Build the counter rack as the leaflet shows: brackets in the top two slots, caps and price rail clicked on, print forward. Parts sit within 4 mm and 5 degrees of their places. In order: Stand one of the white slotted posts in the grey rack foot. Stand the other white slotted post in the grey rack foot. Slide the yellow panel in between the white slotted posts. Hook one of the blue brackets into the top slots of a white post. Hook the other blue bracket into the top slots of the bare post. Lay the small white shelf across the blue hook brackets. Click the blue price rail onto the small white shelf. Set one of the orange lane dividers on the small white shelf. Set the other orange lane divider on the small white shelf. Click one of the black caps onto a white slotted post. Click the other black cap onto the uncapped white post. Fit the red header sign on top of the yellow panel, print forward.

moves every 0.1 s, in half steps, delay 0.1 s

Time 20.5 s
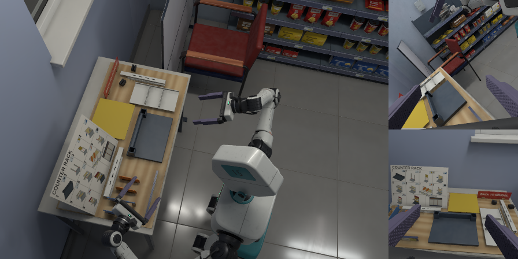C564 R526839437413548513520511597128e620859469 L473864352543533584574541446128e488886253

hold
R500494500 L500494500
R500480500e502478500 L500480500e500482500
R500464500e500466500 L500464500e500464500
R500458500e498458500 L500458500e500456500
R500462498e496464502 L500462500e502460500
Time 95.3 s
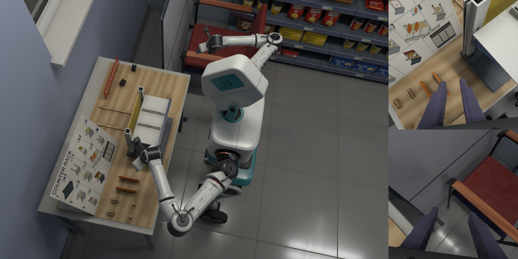C564 R540911579480587546591500541060e629847546 L457893391467592522563503578026e509829307

L476564473506464506500
L479564481506464506500e494514500
L483566487506466506500
L485568491508468508500
L486580493506474506500
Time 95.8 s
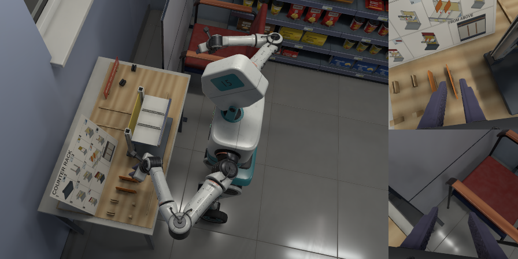C564 R540911579480587546591500541060e629847546 L450910384456589514534502594026e508835307

L492584498504482504500
L496556500504490504500
L500520500502496502500
hold
hold
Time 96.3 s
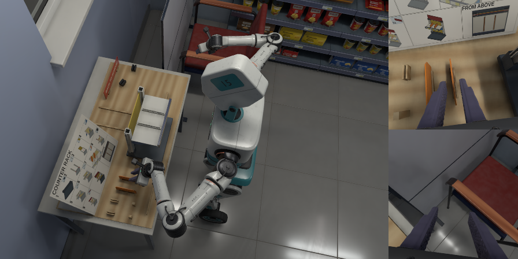C564 R540911579480587546591500541060e629847546 L448926383451586511520499598026e504842309

hold
hold
L494522500e492500508
L486544501498500500500
L486548501
L492536502
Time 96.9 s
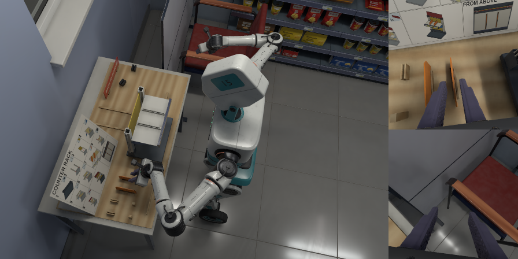C564 R540911579480586546591500541060e629847546 L447929383451587510519499598026e502842311

L496518502
hold
hold
L500500498500500500474
hold
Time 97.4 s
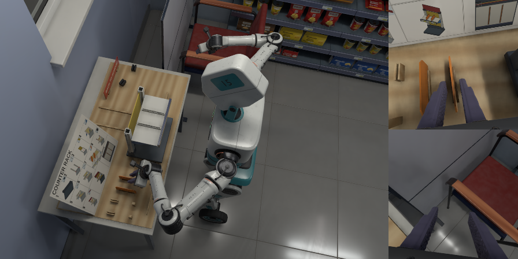C564 R540911579480587546591500541060e629847546 L446936384451587510519500598026e500845313

hold
hold
hold
hold
L500494500
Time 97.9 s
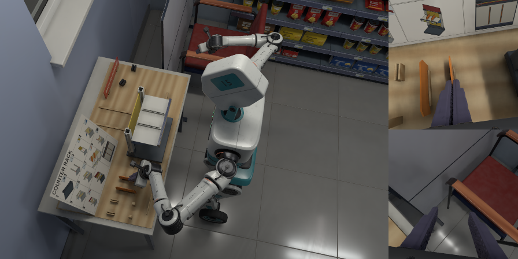C564 R540911579480587546591500541060e629847546 L446936384451587510519500598002e500845313

L500462502
L500424506
L501406518e506460496
L500404528e498454506
L504406534e493456512
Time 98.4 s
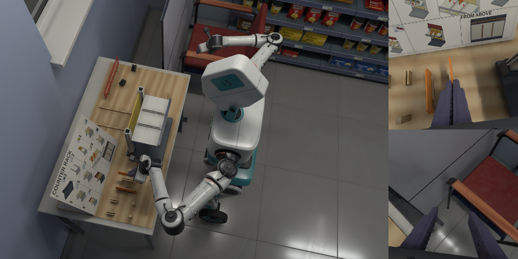C564 R540911579480587546591500541060e629847546 L446920386451587510519500598002e502839311

L508404537e491456517
L514404537500500502500e493456520
L520406537e493456524
L528410538e495454524
L534412540
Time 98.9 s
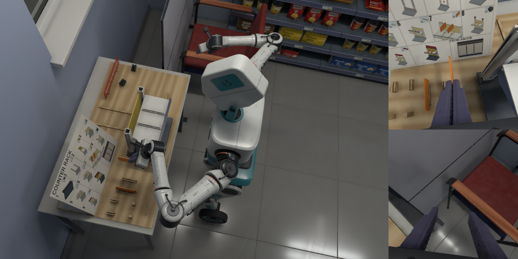C564 R540911579480587546591500541060e629847546 L449893396450586510519500598002e500827316

L542416539
L552420539
L560428542
L563436546500500500500e499444544
L559448556e497442556
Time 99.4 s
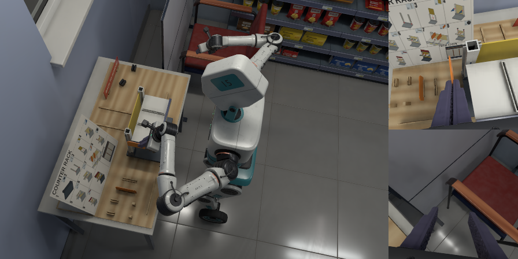C564 R540911579480587546591500541060e629848546 L463872407450586510519500598002e499814324

L550458567
L541472579500500500500
L533484590
L522496597
L514508601
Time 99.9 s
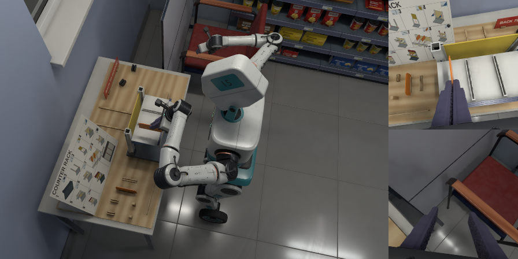C564 R540911579480587546591500541060e629847546 L475863428450586509519501598002e496801345

L506516603502502502500e492490602
L500520600e498496598
L499522588504500502500
L496524568
L496532540
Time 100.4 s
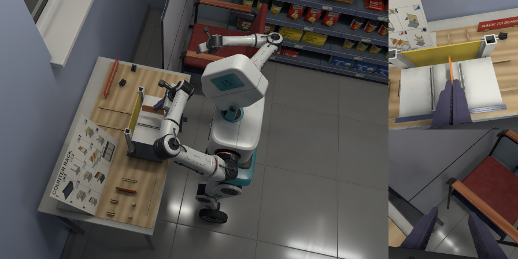C564 R540911579480587546591500541060e629847546 L476868454449585509519501598002e494799373

L499538516
L500526504
hold
L500502500
hold
L500500500498500498500
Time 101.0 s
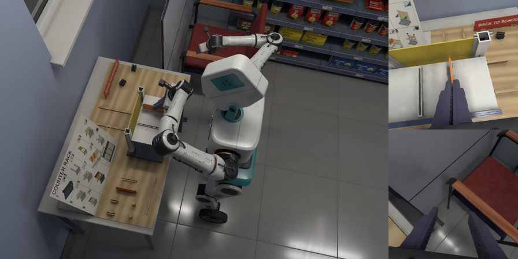C564 R540911579480587546591500541060e629847546 L476874457449585510519500598002e493802379

L500498500497500490500
L498500500497502484500
L498508500499500488500
L498514500
L496510502
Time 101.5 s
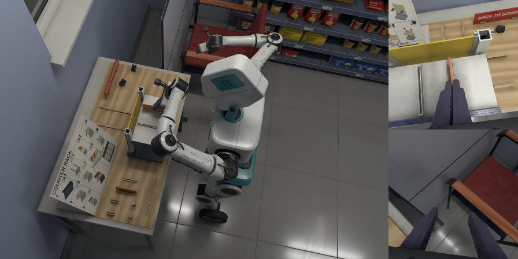C564 R540911579480587546591500541060e629847546 L476874457456589509520500598002e491804378

L492504502
L496508500502502508500
L502512498503500518500
L506512498
L506512498500500504500
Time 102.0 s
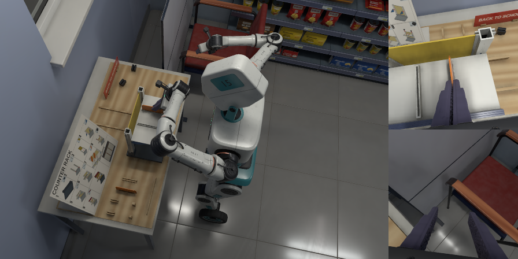C564 R540911579480587546591500541060e629847546 L475877458450586510519500598002e492804379

hold
L502504500
hold
hold
L502502500500500500528
hold
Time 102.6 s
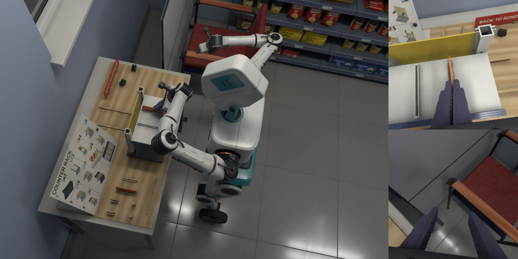C564 R540911579480587546591500541060e629847546 L476879457449585510519500598002e492804380

hold
hold
hold
hold
L504476498
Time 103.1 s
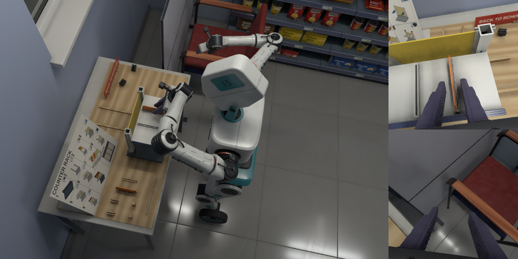C564 R540911579480587546591500541060e629847546 L476879457449585510519500598030e492804380

L512436497
L511428489
L495460480
L474496460500500498500
L456518431e486510425
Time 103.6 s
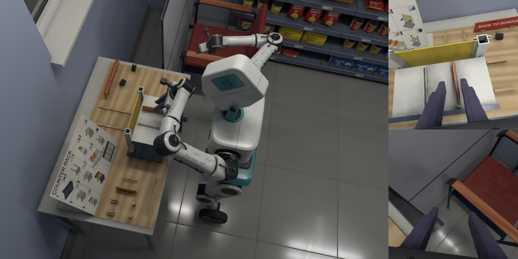C564 R540911579480587546591500541060e629847546 L478868456448585510520500598030e494799376

L449526413
L454526405
L456526403500500500496
L458524403
L460524401498500498500
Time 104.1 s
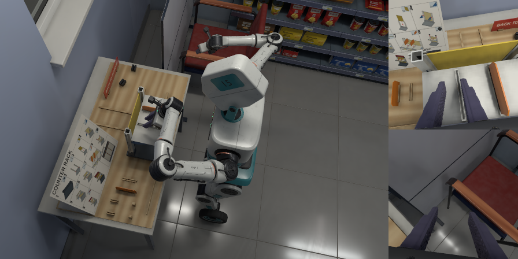C564 R540911579480587546591500541060e629847546 L465874432449585511520499598030e491805351

L462524402e524532403
L464528402e530534406
L466532404e533542410
L467542406e537548416
L469548410e541550424
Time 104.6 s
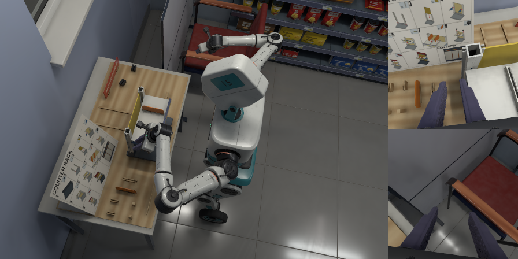C564 R540911579480587546591500541060e629847546 L455881405450586511520500598026e498816324

L473556414
L477564416500498498500
L481572423
L482578429500500500500
L488584437
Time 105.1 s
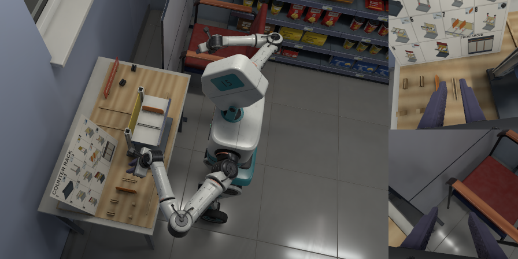C564 R540911579480587546591500541060e629847546 L448896384451587511520499598026e509831306

L491588443e529534476
L495590456e517524487
L498590474e500528498
L501570488e496528500
L500534496e498516500
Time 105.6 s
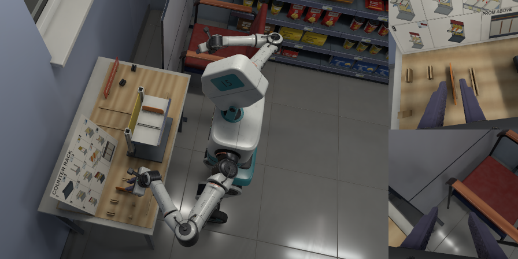C564 R540911579480587546591500541060e629847546 L445919369451586511520499598026e515840301

L500506500500500500500
L500498500
hold
L496512500
L490534503
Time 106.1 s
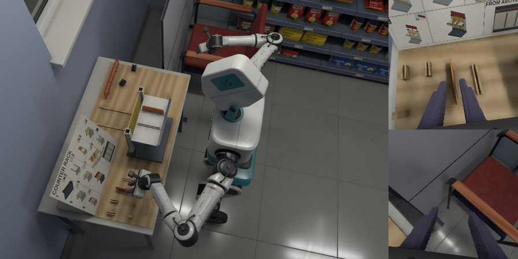C564 R540911579480587546591500541060e629847546 L445926368451587511520499598026e515842301

L488546503498498500500
L490542503
L494526502
L498510500
L500502500
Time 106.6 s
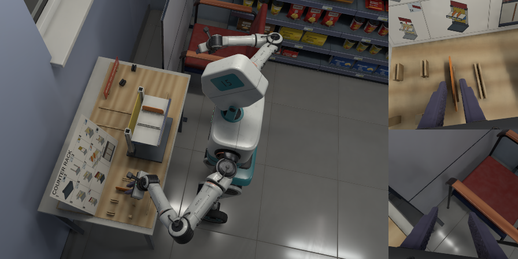C564 R540911579480587546591500541060e629847546 L443936369451587509519500598026e510845304

hold
L500500500500500500474
hold
hold
hold
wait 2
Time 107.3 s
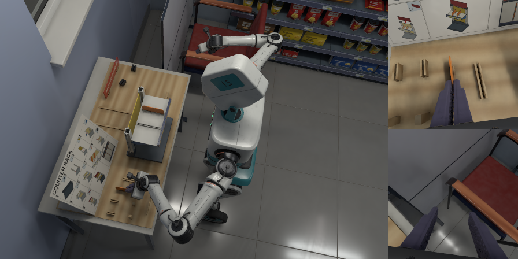C564 R540911579480587546591500541060e629847546 L443936369451587509519500598002e510845304

L500480502
L500444504
L501420514
L502416532e494468506
L503416546
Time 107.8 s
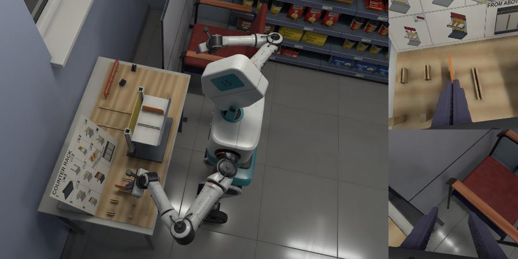C564 R540911579480587546591500541060e629847546 L443928370451586509519500598002e512842303

L507414552
L511412553
L515410553
L521410553e478454529
L527412552500500502500e482450531
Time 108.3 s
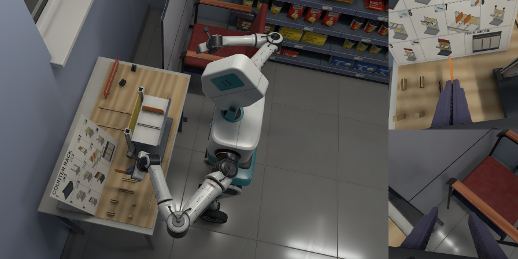C564 R540911579480587546591500541060e629847546 L445902384451587509519500598002e506833308

L533414552e484452529
L539418548e486452531
L547420547e488450535
L555424547e492448536
L557432551e492446542
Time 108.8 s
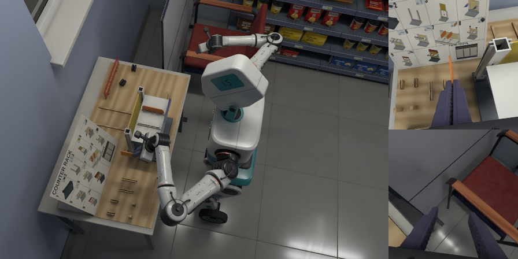C564 R540911579480587546591500541060e629847546 L455878398450586509519500598002e502820317

L555444557e489446551
L548458565500500500500e486448561
L540472574
L527488584
L517506591502502500500
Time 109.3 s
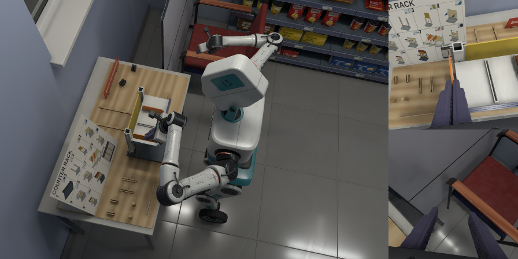C564 R540911579480587546591500541060e629847546 L469864414450586509519501598002e498805333

L509520589502502502500
L503526580
L501532558e486500559
L500540528e490506529
L502536508
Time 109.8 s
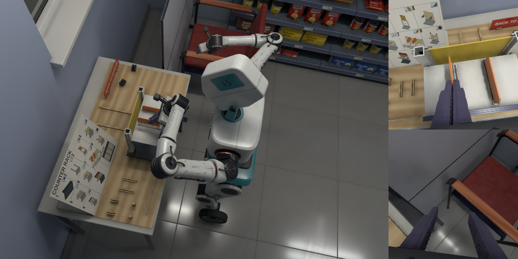C564 R540911579480587546591500541060e629847546 L472869436449586509519501598002e492802356

L500518500
hold
hold
hold
L500500500498500492500
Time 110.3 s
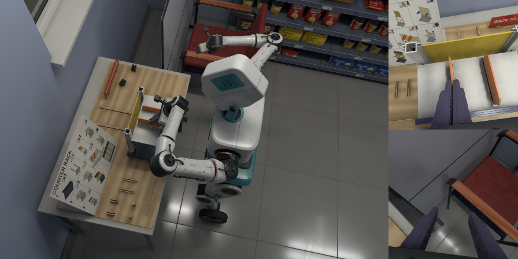C564 R540911579480587546591500541060e629847546 L472874437449585510519500598002e491803358

L498500500499500484500
L498506500499498486500
L498512500
L496510500
L492506502500500502500
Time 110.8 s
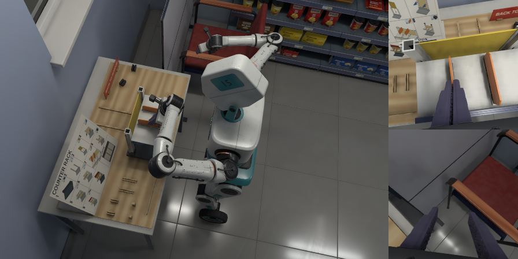C564 R540911579480587546591500541060e629847546 L471876437456590509519500598002e490805357

L496508500501500510500
L504512500503500516500
L506514500503500512500
L504512500
L502508500500500500500
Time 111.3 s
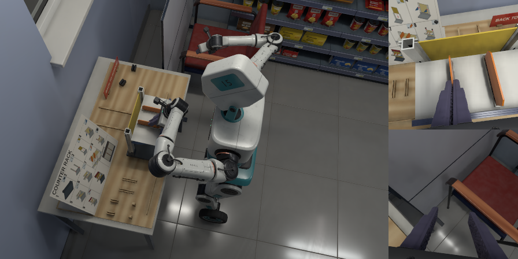C564 R540911579480587546591500541060e629847546 L472878437449585510519500598002e490805358

hold
hold
hold
L500500498500500500528
hold
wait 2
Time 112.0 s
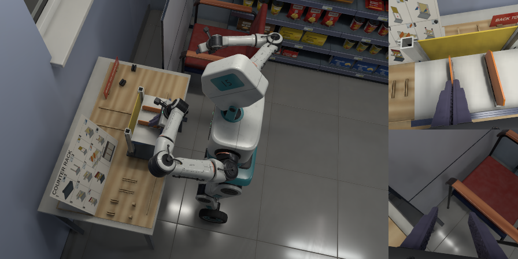C564 R540911579480587546591500541060e629847546 L472879437448585510519500598002e490805358

hold
hold
L506478500
L514440497
L515430489
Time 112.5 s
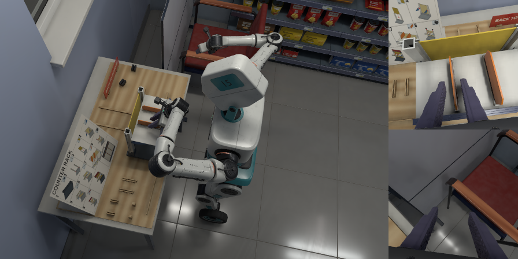C564 R540911579480587546591500541060e629847546 L472876437449585510519500598030e490805358

L505452476
L491482453500500498500e513498447
L476500426
L469508410498500498530
L467512408
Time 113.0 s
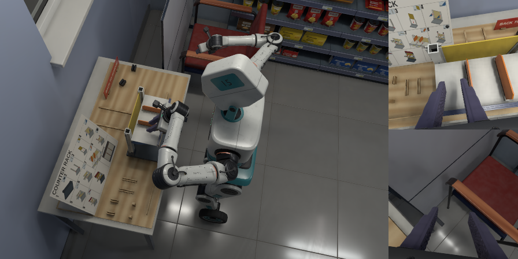C564 R540911579480587546591500541060e629847546 L471867424449586510519499598030e495803345

L465512408
L465512408
L465514408e541544412
L467516408e547544419
L469514410e549550425
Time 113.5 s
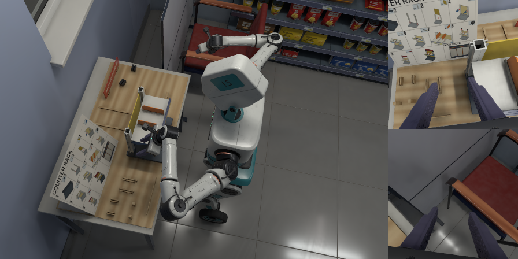C564 R540911579480587546591500541060e629847546 L461871399450586510519500598060e503815319

L473518408e552554431
L479522407498500498500e558554437
L489526407e564556442
L496520430
L500510466
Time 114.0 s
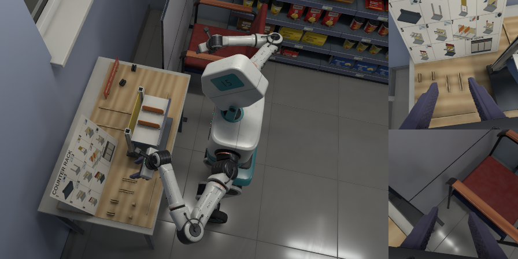C564 R540911579480587546591500541060e629847546 L456876376451586510520500598060e518830301

hold
hold
hold
hold
hold
B502500507
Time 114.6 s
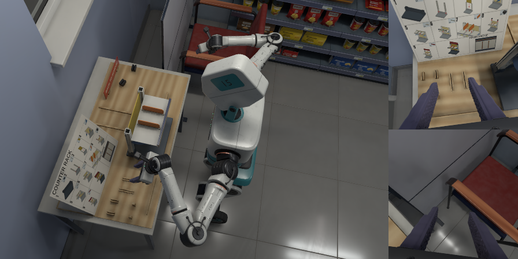C564 R540911579480587546591500541060e629847546 L456877371451586510520500598060e521832298

B505500518
B509500532
R496500500 L498502498 B512500544
B514501555
R498500498 B516501563
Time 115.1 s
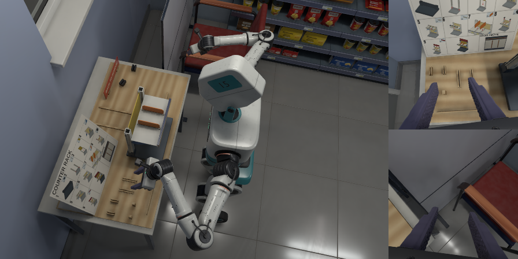C564 R523911576476587544587500549060e614847550 L458877361450586505511500599060e529832294

L500500498 B518501569
B520501573
R498500500 L500500500 B520502574
B519502573
B518501570
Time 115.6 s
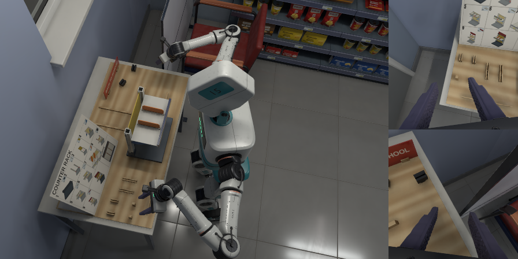C564 R475911556465587536572500570060e569847555 L468877332450586492484500599060e555833286

B517501564
B515501556
R502500500 B512501546
B509500534
R502500502 B505500521
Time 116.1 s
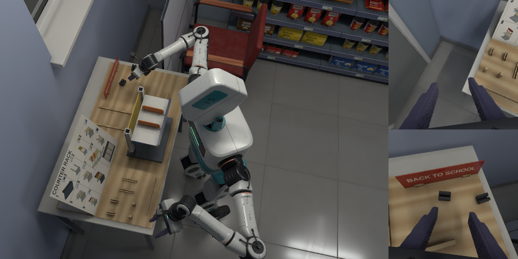C564 R441911531459587528555500583060e531847550 L482877311453586482464500593060e579833284

R502500504 L498500502 B502500509
L498500502
hold
hold
hold
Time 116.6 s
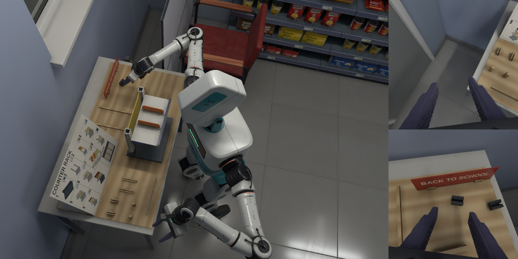C564 R434911524457587525551500586060e525847548 L486877306454586479459500591060e582832285

R479520521500500500496
R457542542
R451548545
R458544540
R475552525
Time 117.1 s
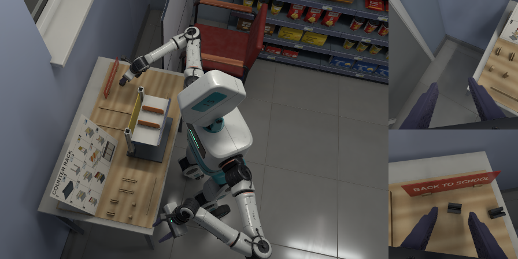C564 R427918530457587525551500586059e521847548 L486877306454586479459500591060e582832285

R491560510e482504499
R500540502
R500512500
hold
hold
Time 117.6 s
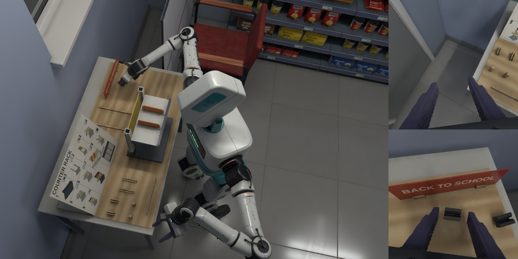C564 R423929534457587525551500586056e517847548 L486877306454586479459500591060e582833285

R494524504
R490546505500498500500
R490548505
R494536504
R498520504
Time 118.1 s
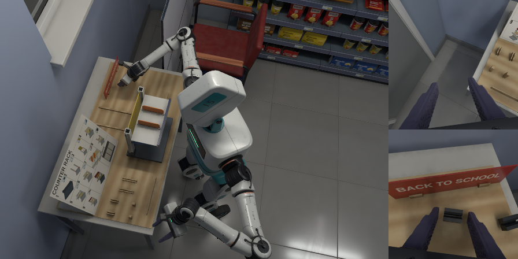C564 R422935535457587525550500587056e513847548 L486877306454586479459500591060e582833285

hold
R500500500
R500498500500500500460
R500498500500500500460
R500500500500500500460
hold
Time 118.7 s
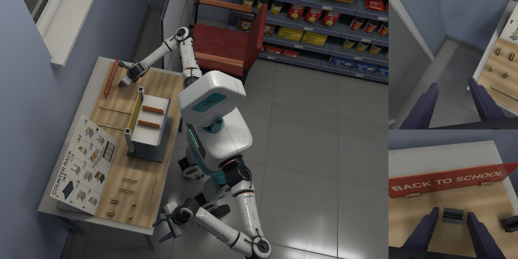C564 R421939535457587525550500587054e511847548 L486877306454586479459500591060e582833285

R500500500500500500460
R500500500500500500490
R500494500500500500490
R498466496500500500490
R497434490
R492426469500496500500e506504498
